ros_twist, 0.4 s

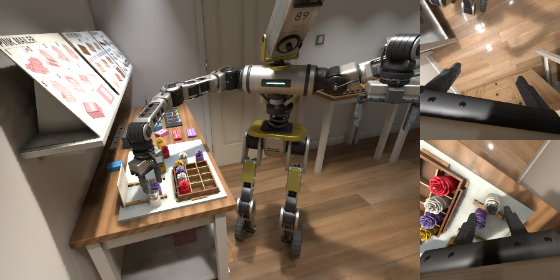R 576 -345 105, -1 1 -100, 99 -15 -1, 54. L 330 331 303, 0 0 -100, 0 100 0, 110. Base. Camera 1065 116 597, -81 -37 -46, -38 92 -7

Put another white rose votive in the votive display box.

right_twist: {linear: {x: 0.007, y: 0.001, z: 0.001}, angular: {x: -0.01, y: -0.01, z: 0.01}}
right_gripper: {position: 0.054}
left_twist: {linear: {x: 0.000, y: 0.000, z: 0.000}, angular: {x: 0.00, y: 0.00, z: 0.00}}
left_gripper: {position: 0.110}
cmd_vel: {linear: {x: 0.000, y: 0.000}, angular: {z: 0.000}}
